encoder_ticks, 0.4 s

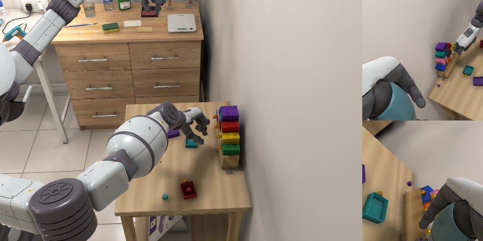R joints 150 31 -112 102 64 -36 21, 856 50 911, 47 -8 -88, 44 89 15, 7, tips 21 39 152, 23 79 154, 9 54 93. L joints 152 70 -71 87 107 -95 -10, 684 472 1209, 0 0 -100, -81 59 0, 12, tips 21 -36 153, 23 -81 155, 9 -54 93. Torso joints 239. Base. Camera 744 -831 1834, 3 72 -69, 100 -5 -1
3752,2396,778,3213,2773,1637,2288,7,21,39,152,23,79,154,9,54,93,3779,2841,1235,3043,3260,971,1930,12,21,-36,153,23,-81,155,9,-54,93,239,0,0,2048

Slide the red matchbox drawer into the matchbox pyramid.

3722,2408,801,3321,2605,1279,2674,8,21,37,153,23,79,155,9,54,93,3779,2840,1235,3041,3260,969,1929,12,21,-36,153,23,-81,155,8,-54,92,238,0,0,2048
